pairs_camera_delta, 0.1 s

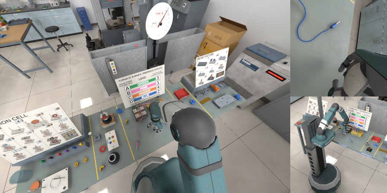R 52 254 739, -52 65 55, 84 51 18, 13, tips 17 26 106, 17 66 107, 6 43 74. Base. Head 65 55. Camera 848, 0 -57 -82

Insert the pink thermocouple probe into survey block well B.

position x=-47 y=+35 z=-17 rotation rx=-11.5 ry=+3.7 rz=-6.9 grip=-1 thumb thumb_x=+0 thumb_y=+0 thumb_z=-1 index index_x=+0 index_y=+1 index_z=+1 middle middle_x=+0 middle_y=+0 middle_z=+1
